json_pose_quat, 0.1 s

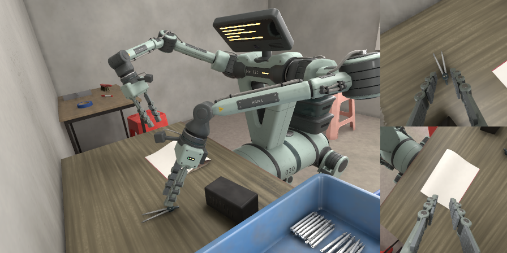R 581 -71 156, -25 22 -94, 90 41 -14, 30. L 673 245 54, 47 -16 -87, -33 -94 0, 34. Camera 826 748 454, -40 -83 -38, -87 48 -13
{"right": {"position": [0.581, -0.071, 0.156], "rotation": [0.168, -0.545, -0.821, -0.025], "gripper": 0.030}, "left": {"position": [0.673, 0.245, 0.054], "rotation": [0.043, 0.953, -0.161, 0.254], "gripper": 0.034}}

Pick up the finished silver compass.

{"right": {"position": [0.583, -0.055, 0.156], "rotation": [0.098, -0.483, -0.869, -0.031]}, "left": {"position": [0.673, 0.244, 0.053], "rotation": [0.042, 0.953, -0.160, 0.255]}}
